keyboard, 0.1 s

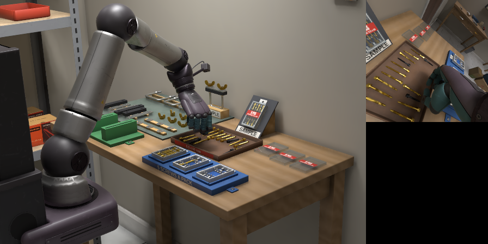R 23 608 1679, -9 99 15, 61 17 -78, 1, tips 17 36 107, 18 59 108, 6 43 74, -10 40 66, -22 39 59. Base. Camera 653, -1 32 95, 100 4 0

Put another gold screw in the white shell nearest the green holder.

> f4 w3 j1 x1
